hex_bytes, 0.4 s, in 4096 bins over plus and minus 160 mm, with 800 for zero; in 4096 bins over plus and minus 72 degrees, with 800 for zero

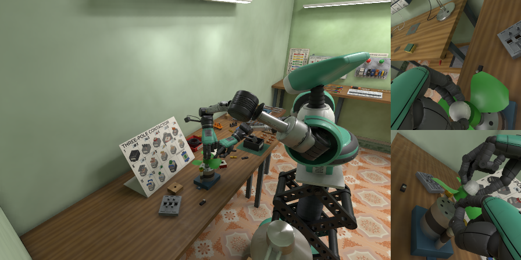R 119 672 981, -37 91 -19, -80 -42 -44, 0, tips 33 78 94, 29 110 121, 5 40 64, -10 37 59, -22 37 54. L 34 606 928, 0 100 0, -8 0 100, 23, tips 15 -27 124, 24 -64 125, 6 -66 125, -11 -43 56, -22 -42 51. Base. Camera 1578, -2 44 90, 100 4 0

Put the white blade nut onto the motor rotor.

800800800800800800FFF8008008008008008008008008008008008008008008008037FC8057FB800D37E93800800800800800800800800800800800800800800800800800800
